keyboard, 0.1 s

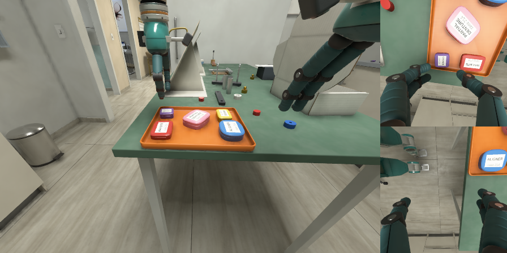R 169 85 140, 0 100 0, 1 0 100, 126, tips 0 -75 145, 12 74 147, -12 74 147. L -76 109 379, 0 100 0, 7 0 -100, 49, tips 0 34 145, 12 -32 146, -12 -33 146. Base. Head 0 32. Camera 201, 0 52 85, 100 0 0

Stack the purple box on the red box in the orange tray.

L> f6
